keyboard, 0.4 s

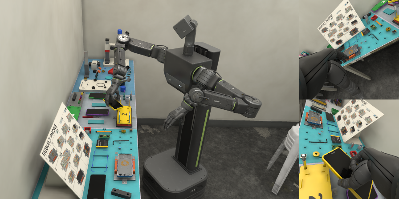R -157 878 1518, 17 98 -11, -61 2 -79, 35, tips 15 10 105, 17 29 61, 2 88 108, -11 84 103, -16 28 52. L 186 810 1199, 0 100 0, 94 0 33, 81, tips 13 10 103, 18 -89 104, 3 -90 105, -11 -90 102, -24 -88 86. Base. Camera 1016, 4 48 87, 100 -7 0

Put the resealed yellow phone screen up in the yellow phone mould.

R> d52 f4 w21 e28 x14
